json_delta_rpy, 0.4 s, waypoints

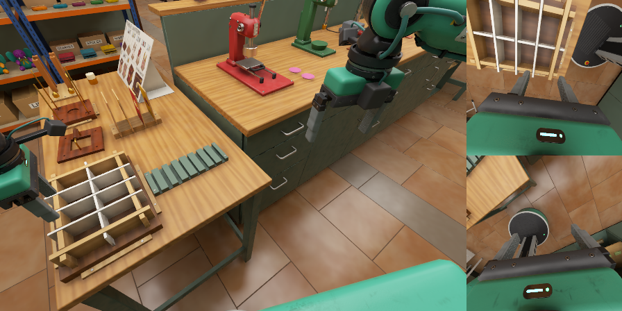R 404 -295 307, 0 0 -100, 0 -100 0, 110. L 439 297 196, 0 -1 -100, -93 -38 0, 60. Base. Camera 133 -18 570, 68 -15 -72, -22 -98 0

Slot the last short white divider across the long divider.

{"right": {"position": {"x": 0.1, "y": 0.2, "z": -0.1}, "rotation": {"roll": 0.0, "pitch": -0.1, "yaw": 0.0}}, "left": {"position": {"x": -15.9, "y": -10.3, "z": 4.7}, "rotation": {"roll": 0.0, "pitch": 0.2, "yaw": 0.0}}, "base": {"forward": -0.1, "left": 0.0, "turn_left": 0.0}}
